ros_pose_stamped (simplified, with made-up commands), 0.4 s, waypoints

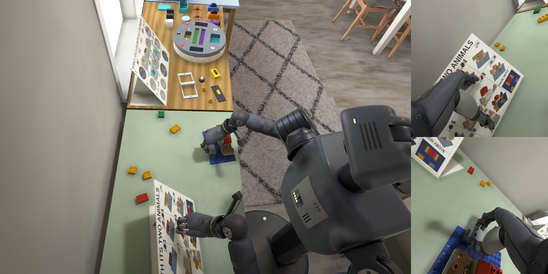R 255 -430 61, 0 1 -100, 100 -3 0, 26, tips 15 25 124, 24 67 125, 6 67 125, -10 43 56, -22 42 51. L 421 -60 202, 0 0 -100, -82 57 0, 96, tips 15 12 123, 21 -106 124, 4 -106 125, -13 -107 122, -28 -104 102. Base. Camera 533 179 1159, -20 -52 -83, -96 25 8
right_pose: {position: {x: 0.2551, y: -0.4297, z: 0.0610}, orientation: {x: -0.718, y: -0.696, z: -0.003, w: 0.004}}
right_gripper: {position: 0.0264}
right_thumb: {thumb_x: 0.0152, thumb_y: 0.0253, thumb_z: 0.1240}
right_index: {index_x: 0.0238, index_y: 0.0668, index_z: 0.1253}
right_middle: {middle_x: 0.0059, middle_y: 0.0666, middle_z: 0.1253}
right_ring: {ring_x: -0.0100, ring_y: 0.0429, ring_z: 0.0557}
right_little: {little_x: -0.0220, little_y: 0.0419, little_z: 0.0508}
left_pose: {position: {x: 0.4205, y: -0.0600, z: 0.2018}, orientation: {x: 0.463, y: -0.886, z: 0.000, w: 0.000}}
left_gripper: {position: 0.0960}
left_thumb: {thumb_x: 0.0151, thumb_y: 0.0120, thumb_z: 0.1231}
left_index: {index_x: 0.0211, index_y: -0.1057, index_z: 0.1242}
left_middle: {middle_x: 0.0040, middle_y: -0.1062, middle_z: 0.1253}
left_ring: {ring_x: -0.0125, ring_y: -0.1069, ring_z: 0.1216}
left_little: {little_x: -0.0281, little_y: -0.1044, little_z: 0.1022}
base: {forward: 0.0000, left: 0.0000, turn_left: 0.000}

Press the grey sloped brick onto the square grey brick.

right_pose: {position: {x: 0.2556, y: -0.4277, z: 0.0550}, orientation: {x: -0.716, y: -0.698, z: -0.004, w: 0.005}}
right_gripper: {position: 0.0116}
right_thumb: {thumb_x: 0.0169, thumb_y: 0.0436, thumb_z: 0.1190}
right_index: {index_x: 0.0228, index_y: 0.0586, index_z: 0.1233}
right_middle: {middle_x: 0.0055, middle_y: 0.0574, middle_z: 0.1220}
right_ring: {ring_x: -0.0101, ring_y: 0.0432, ring_z: 0.0556}
right_little: {little_x: -0.0214, little_y: 0.0415, little_z: 0.0509}
left_pose: {position: {x: 0.4198, y: -0.0607, z: 0.2015}, orientation: {x: 0.465, y: -0.885, z: 0.000, w: 0.001}}
base: {forward: 0.0001, left: 0.0000, turn_left: 0.000}
